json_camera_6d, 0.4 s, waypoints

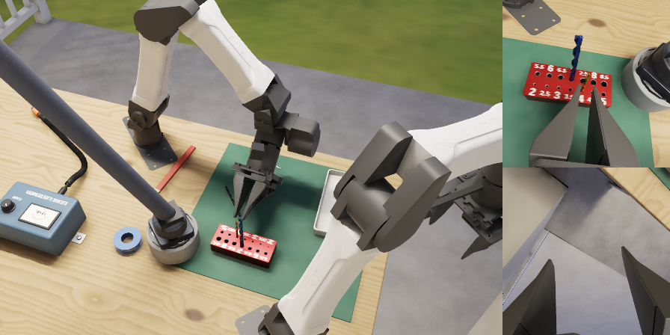R 336 117 824, 1 64 77, -48 -67 57, 75. L -20 86 916, -30 95 -5, -93 -27 26, 14. Camera 819, -2 -66 -75
{"right": {"position": [0.336, 0.117, 0.824], "rotation": [-0.880, 0.372, -0.297, -0.476, -0.671, 0.568], "gripper": 0.075}, "left": {"position": [-0.020, 0.086, 0.916], "rotation": [-0.233, -0.119, -0.965, -0.927, -0.274, 0.257], "gripper": 0.014}}

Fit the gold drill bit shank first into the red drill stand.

{"right": {"position": [0.336, 0.117, 0.824], "rotation": [-0.879, 0.372, -0.297, -0.476, -0.671, 0.568], "gripper": 0.075}, "left": {"position": [-0.004, 0.037, 0.908], "rotation": [-0.237, -0.114, -0.965, -0.928, -0.265, 0.260], "gripper": 0.013}}
